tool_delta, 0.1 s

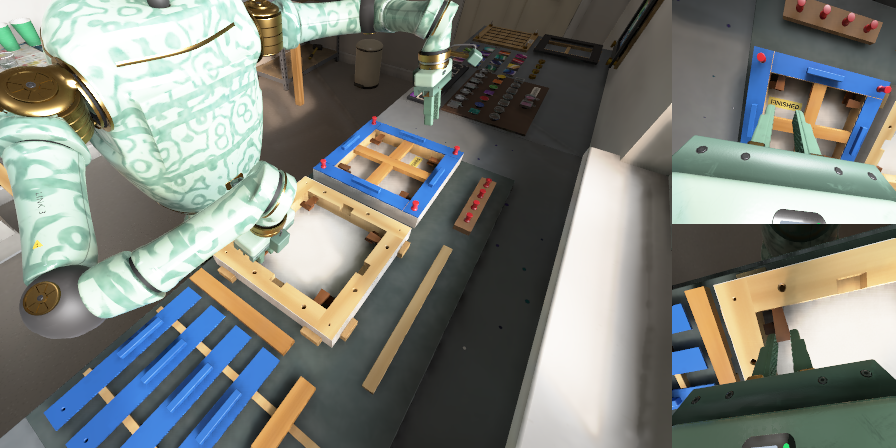R -145 514 363, -21 97 15, 57 0 82, 19. L 246 399 702, 18 98 -12, -57 0 -82, 26. Base. Camera 562, 1 76 65, 100 -1 0

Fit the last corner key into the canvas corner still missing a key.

R501500500500501500515 L500500500
